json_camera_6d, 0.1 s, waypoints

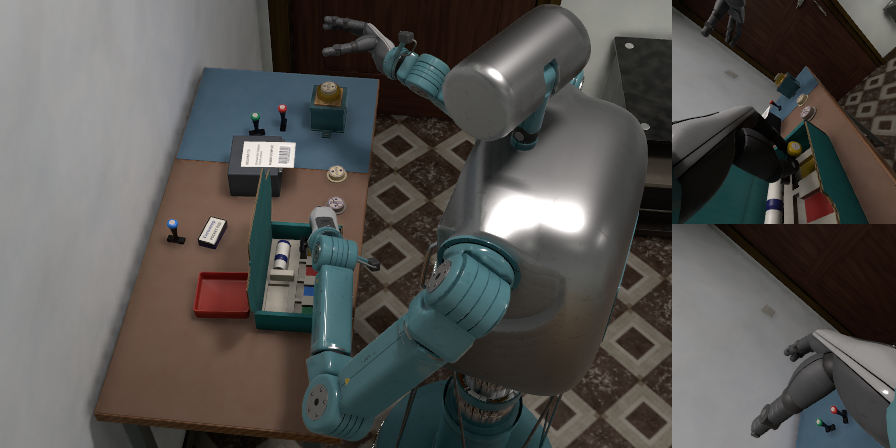R -14 -378 1654, -100 -5 -2, 2 -68 74, 96, tips 15 -12 123, 21 106 124, 4 106 125. L -36 32 1667, -20 37 91, 9 93 -36, 3, tips 15 -32 124, 16 -55 126, 7 -45 64. Base. Camera 2213, 0 -63 -77
{"right": {"position": [-0.014, -0.378, 1.654], "rotation": [0.052, -0.734, -0.678, 0.019, -0.678, 0.735], "gripper": 0.096, "thumb": [0.015, -0.012, 0.123], "index": [0.021, 0.106, 0.124], "middle": [0.004, 0.106, 0.125]}, "left": {"position": [-0.036, 0.032, 1.667], "rotation": [0.976, -0.013, 0.219, 0.092, 0.929, -0.359], "gripper": 0.003, "thumb": [0.015, -0.032, 0.124], "index": [0.016, -0.055, 0.126], "middle": [0.007, -0.045, 0.064]}, "base": [0.000, 0.000, 0.000]}

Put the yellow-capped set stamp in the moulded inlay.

{"right": {"position": [-0.014, -0.378, 1.654], "rotation": [0.052, -0.734, -0.678, 0.019, -0.678, 0.735], "gripper": 0.096, "thumb": [0.015, -0.012, 0.123], "index": [0.021, 0.106, 0.124], "middle": [0.004, 0.106, 0.125]}, "left": {"position": [-0.037, 0.036, 1.671], "rotation": [0.975, -0.009, 0.223, 0.091, 0.928, -0.362], "gripper": 0.000, "thumb": [0.016, -0.045, 0.120], "index": [0.018, -0.042, 0.120], "middle": [0.007, -0.045, 0.064]}, "base": [0.000, 0.000, 0.000]}
